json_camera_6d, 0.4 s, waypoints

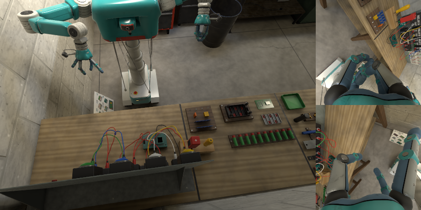R -400 -195 923, -4 79 62, 28 -58 76, 42, tips 0 -27 123, 94 0 110, 0 28 123, -94 0 110. L 246 -381 941, -2 90 45, 32 43 -85, 0, tips 0 -22 80, 6 0 122, 0 8 98, -6 0 122. Base. Camera 1860, 1 -42 -91
{"right": {"position": [-0.400, -0.195, 0.923], "rotation": [-0.959, -0.206, 0.195, 0.280, -0.583, 0.762], "gripper": 0.042, "thumb": [0.000, -0.027, 0.123], "index": [0.094, 0.000, 0.110], "middle": [0.000, 0.028, 0.123], "ring": [-0.094, 0.000, 0.110]}, "left": {"position": [0.246, -0.381, 0.941], "rotation": [0.947, -0.130, 0.295, 0.322, 0.426, -0.845], "gripper": 0.000, "thumb": [0.000, -0.022, 0.080], "index": [0.006, 0.000, 0.122], "middle": [0.000, 0.008, 0.098], "ring": [-0.006, 0.000, 0.122]}, "base": [0.000, 0.000, 0.000]}

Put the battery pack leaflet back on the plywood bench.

{"right": {"position": [-0.468, -0.208, 1.068], "rotation": [-0.756, -0.573, 0.316, 0.643, -0.563, 0.519], "gripper": 0.043, "thumb": [0.000, -0.028, 0.123], "index": [0.097, 0.000, 0.108], "middle": [0.000, 0.028, 0.123], "ring": [-0.096, 0.000, 0.108]}, "left": {"position": [0.246, -0.381, 0.941], "rotation": [0.947, -0.131, 0.295, 0.322, 0.426, -0.845], "gripper": 0.000, "thumb": [0.000, -0.023, 0.085], "index": [0.006, 0.000, 0.122], "middle": [0.000, 0.016, 0.087], "ring": [-0.006, 0.000, 0.122]}, "base": [0.000, 0.000, 0.000]}
